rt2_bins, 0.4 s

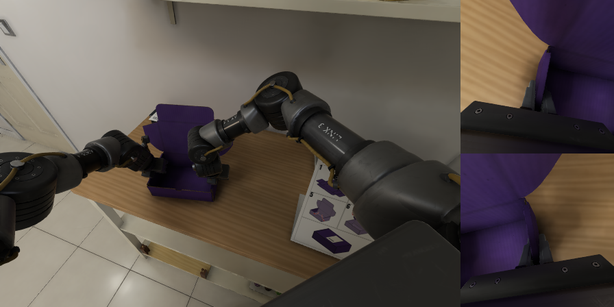R 597 -184 32, 40 -24 -89, -51 -86 0, 9. L 715 13 34, 40 -23 -89, -51 -86 -1, 9. Base. Head -24 46. Camera 120 -32 673, 64 -28 -72, -40 -91 0

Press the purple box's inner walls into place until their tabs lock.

0 128 128 122 128 128 128 236 128 128 122 128 128 128 236 128 128 128 128 128
